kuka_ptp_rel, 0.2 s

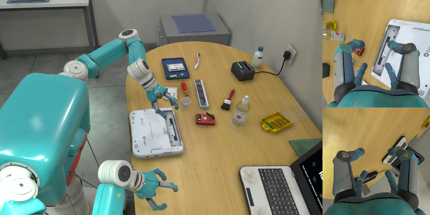R joints 67 59 -31 133 63 -95 76, 477 -185 906, 61 21 -76, 79 -9 61, 70, tips 0 -42 123, 42 0 123, 0 42 123, -42 0 123. L joints 81 74 -53 134 -111 77 -26, 474 196 898, 60 -21 -77, -32 -95 0, 69, tips 0 41 123, 41 0 123, 0 -41 123, -41 0 123. Torso joints 260. Base. Camera 475 -598 1674, -3 72 -69, 100 7 3

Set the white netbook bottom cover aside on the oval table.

R: PTP_REL {A1 1.40, A2 -2.62, A3 -1.10, A4 -1.80, A5 2.56, A6 0.80, A7 -3.55}
R: GRIP(70.1)
L: PTP_REL {A1 -2.52, A2 3.01, A3 2.12, A4 0.76, A5 3.03, A6 -2.69, A7 3.28}
L: GRIP(69.8)
SET_base({forward 3.2, left -0.2, turn_left -0.56})
